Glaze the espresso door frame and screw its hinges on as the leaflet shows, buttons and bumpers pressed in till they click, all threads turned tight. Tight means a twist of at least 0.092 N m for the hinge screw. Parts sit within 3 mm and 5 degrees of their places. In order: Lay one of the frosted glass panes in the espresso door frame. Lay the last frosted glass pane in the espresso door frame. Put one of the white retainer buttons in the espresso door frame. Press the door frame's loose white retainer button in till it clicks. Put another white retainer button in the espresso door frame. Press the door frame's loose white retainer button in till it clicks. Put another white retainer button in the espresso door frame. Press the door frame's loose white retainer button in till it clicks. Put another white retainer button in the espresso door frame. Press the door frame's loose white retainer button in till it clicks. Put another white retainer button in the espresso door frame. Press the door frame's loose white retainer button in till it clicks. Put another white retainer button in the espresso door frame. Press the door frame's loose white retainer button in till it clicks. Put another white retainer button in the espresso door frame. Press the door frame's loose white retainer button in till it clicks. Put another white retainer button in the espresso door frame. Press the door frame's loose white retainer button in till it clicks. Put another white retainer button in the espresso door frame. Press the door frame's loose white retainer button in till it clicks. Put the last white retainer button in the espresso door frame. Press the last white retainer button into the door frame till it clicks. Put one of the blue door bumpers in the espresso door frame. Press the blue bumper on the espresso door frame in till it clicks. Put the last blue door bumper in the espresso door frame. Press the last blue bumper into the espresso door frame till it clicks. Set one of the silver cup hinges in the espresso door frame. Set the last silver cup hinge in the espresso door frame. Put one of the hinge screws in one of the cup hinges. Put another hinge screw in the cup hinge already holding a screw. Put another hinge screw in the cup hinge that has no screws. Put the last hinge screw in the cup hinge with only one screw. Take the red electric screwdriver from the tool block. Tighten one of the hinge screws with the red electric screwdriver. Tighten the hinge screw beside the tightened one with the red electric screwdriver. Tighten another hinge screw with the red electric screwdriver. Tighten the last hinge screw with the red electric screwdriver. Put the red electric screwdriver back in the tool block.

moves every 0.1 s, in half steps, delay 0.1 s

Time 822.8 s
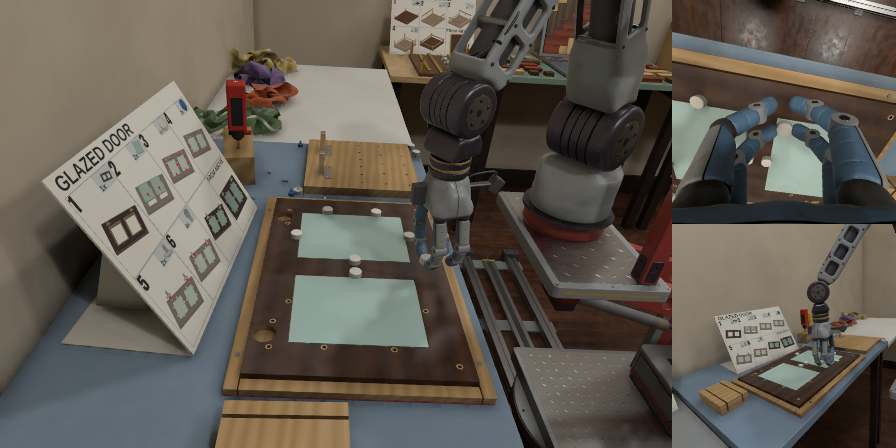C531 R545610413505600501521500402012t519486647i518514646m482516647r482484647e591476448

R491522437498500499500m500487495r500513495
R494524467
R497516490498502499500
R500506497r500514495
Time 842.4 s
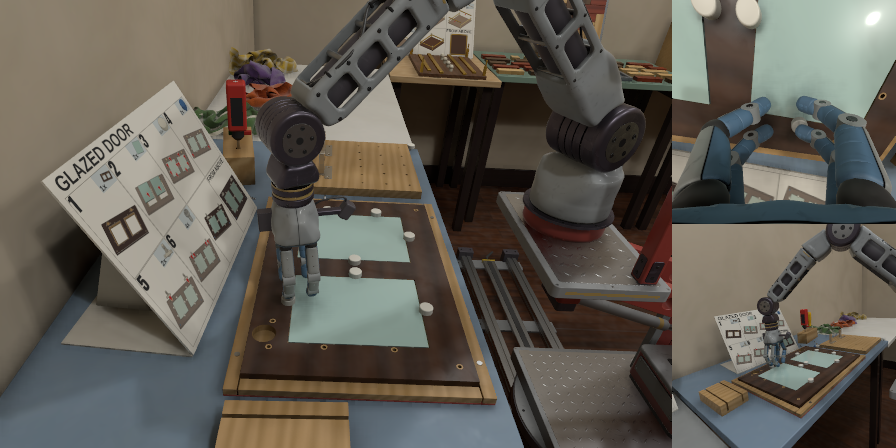C531 R489618407505600500521499402028t519478647i518522647m482522646r482478646e555500439

R521476547503504500500
R535480582m500501499
R546488604501504498500m500499499
R548490605501504498500
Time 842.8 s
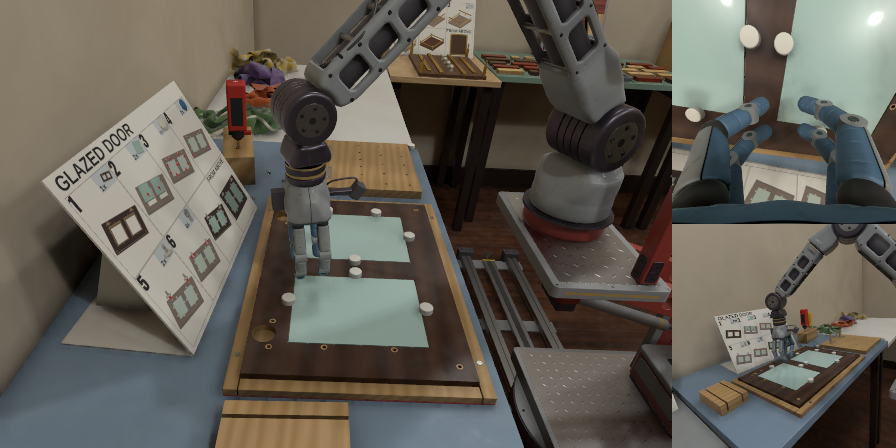C531 R494615419505600501519500402031t519476647i518524647m482524647r482477646e559495444

R546494607501504498500
R545494606500504500500
R545496606500504500500
R548496605501504498500
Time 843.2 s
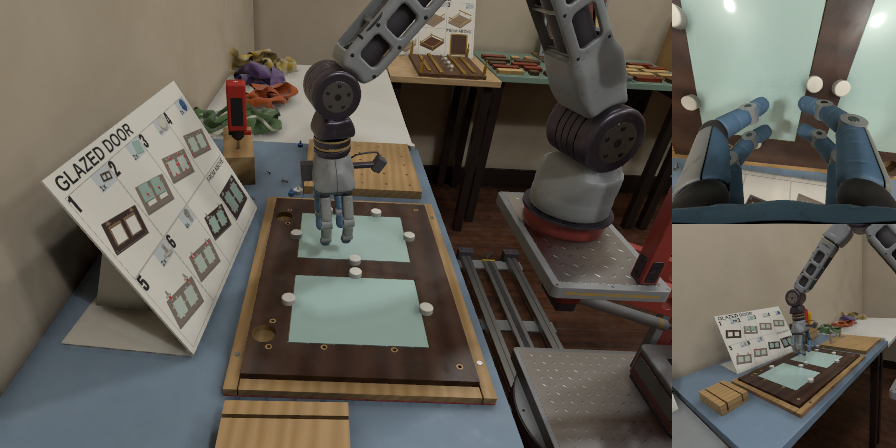C531 R504613440505600500516500401032t519476647i518524647m482524647r482476646e566486456

R548496605501504498500
R546496604
R545496606503504500500
R545498606503504500500
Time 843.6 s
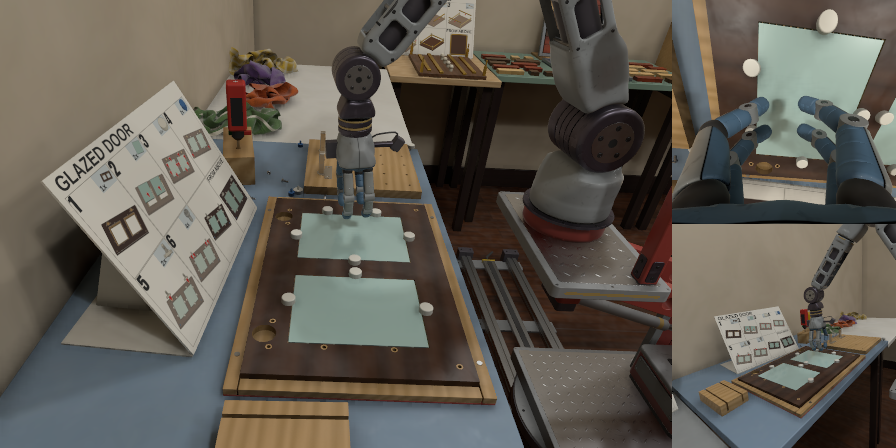C531 R514613462505600500514500401032t519476647i518524647m482524647r482476646e573481466

R548498605501504498500
R546498604501504498500
R545498606501504498500
R545498606502504501500
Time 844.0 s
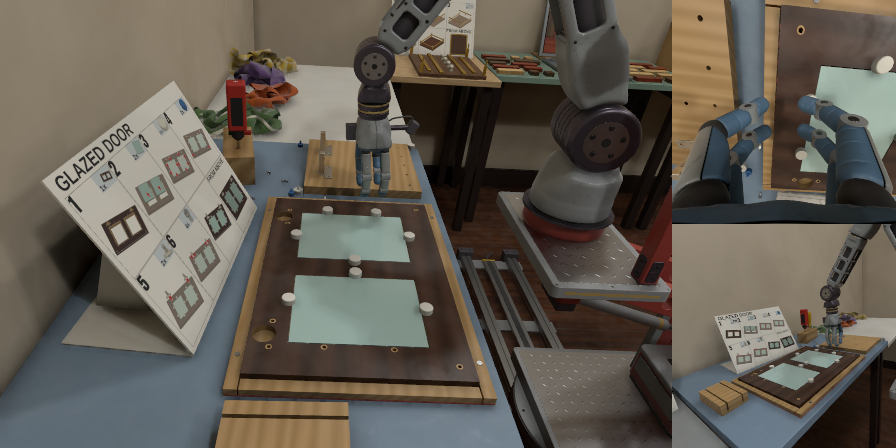C531 R523612484506600501511500401032t519476647i518524647m482524647r482476646e579478476

R546498607502504501500
R546498604501504498500
R546500604501504498500
R546500604501504498500
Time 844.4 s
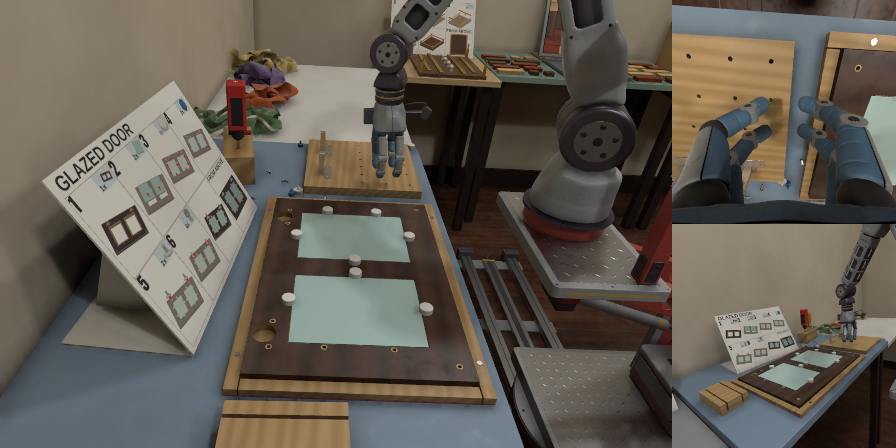C531 R533612506506600500508500400032t519476647i518524647m482524647r482476646e585476484

R545500606503504500500
R545500606503504500500
R545502606
R545502606501504498500
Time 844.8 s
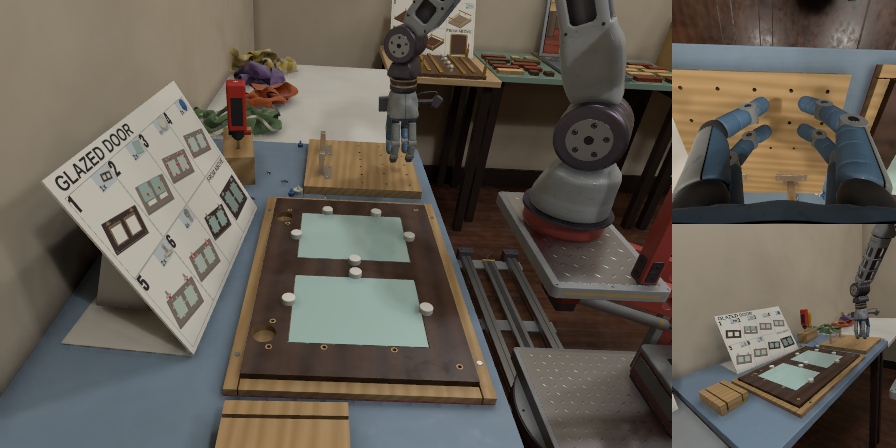C531 R543612528506600501505500400032t519476647i518524647m482524647r482476646e589476493

R545502606501504498500
R544502607503504500500
R544506607503504500500
R543506605501504498500
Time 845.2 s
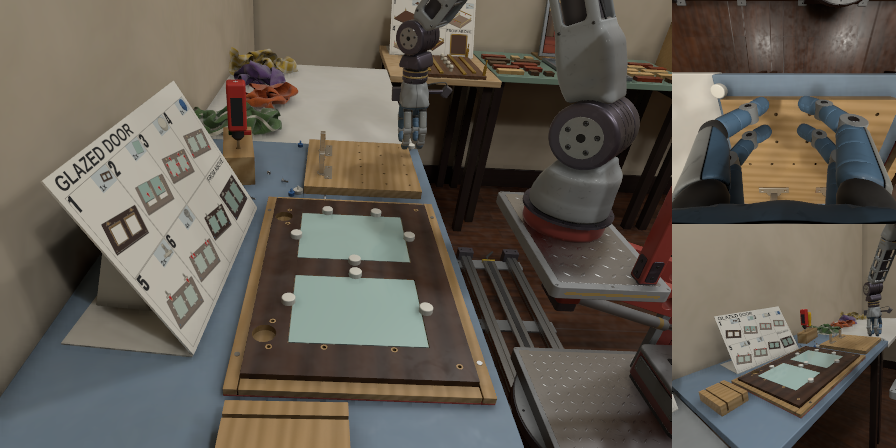C531 R553612550506600501502501400032t519476647i518524647m482524647r482476646e591478504

R542508599500504500500
R536510590
R526518563503502500500
R514520532
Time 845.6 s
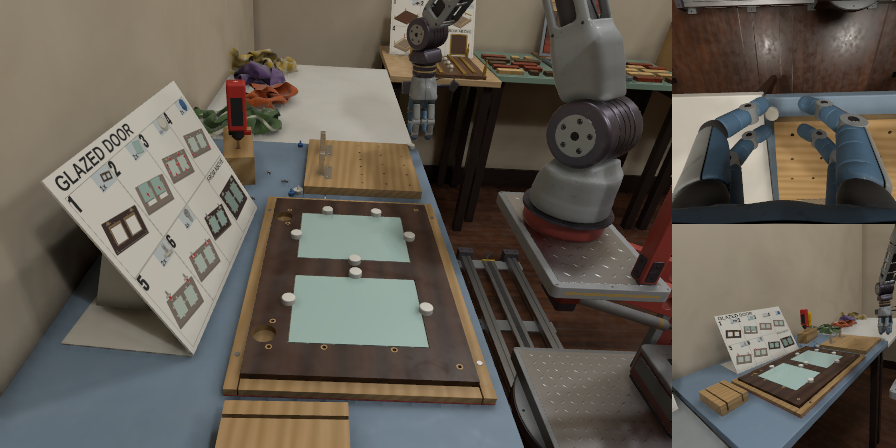C531 R561614569506600500500500400032t519476647i518524647m482524647r482476646e594482515

R505514511
hold
hold
hold
hold
